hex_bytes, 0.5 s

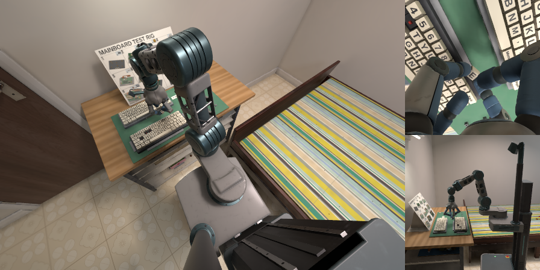R -218 585 487, 0 100 0, 56 0 83, 14, tips 0 -16 157, 21 0 125, 0 16 158, -21 0 125. Base. Head -26 60. Camera 656, 0 87 50, 100 0 0

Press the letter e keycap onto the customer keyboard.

7902638507EF807BE4EB7800800800800800800800800800800800800800800800800800
